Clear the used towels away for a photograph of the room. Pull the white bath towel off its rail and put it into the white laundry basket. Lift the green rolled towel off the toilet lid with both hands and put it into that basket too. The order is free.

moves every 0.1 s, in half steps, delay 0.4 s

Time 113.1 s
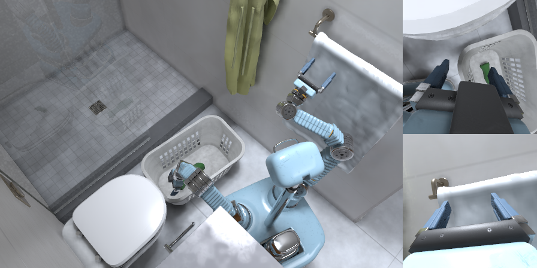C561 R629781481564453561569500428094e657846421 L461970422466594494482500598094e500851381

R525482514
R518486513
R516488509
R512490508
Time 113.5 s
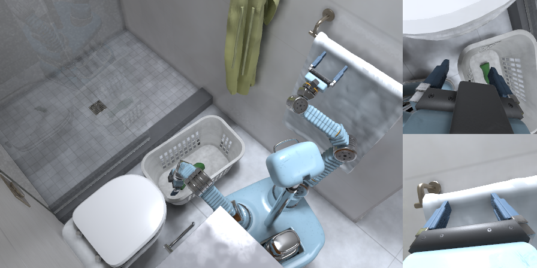C561 R639775485564453561569500428094e661847421 L461969422466594494482500598094e500850381

R511492505 L500496500
hold
R513494506
hold
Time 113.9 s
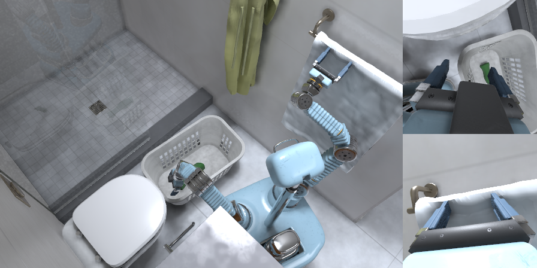C561 R642773487564453561570500428094e661848421 L461970422466594494482500598094e500850381

hold
R513494506500500500490
R513494506500500500490
R513494506500502500490
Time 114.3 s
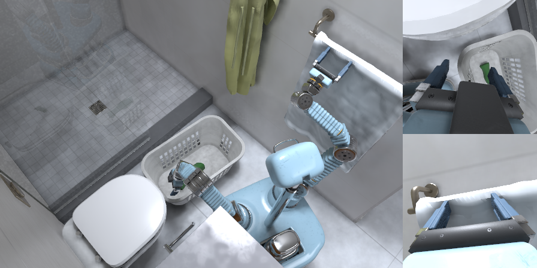C561 R642773487563453562570500428094e661848421 L461969422466594494482500598094e500850381

R513494506500502500490
R513494506500500500490
R514494504500500500490
R514494504502502501490
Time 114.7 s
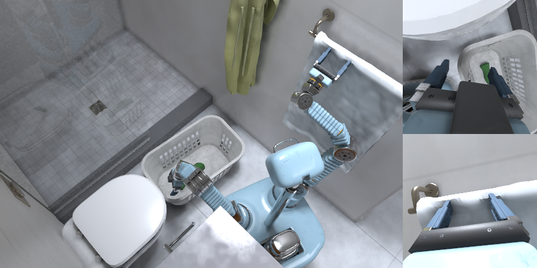C561 R642773487563453562570500429084e661848421 L461970422466594494482500598094e500850381

R514496504502502501490
R513496506500500500490
R515496505500500500490
R514494504500502500490
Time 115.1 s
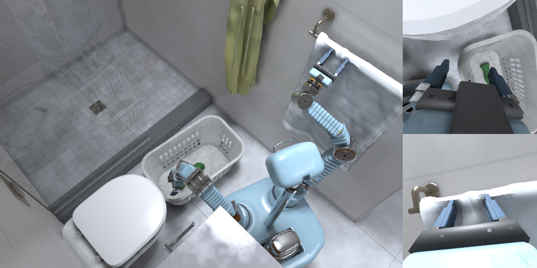C561 R642772488563453562570500429065e661848421 L461969422466594494482500598094e500850381

R514494504500502500490
R513494506500500500490
R513494506502500501490
R514496504502502501490
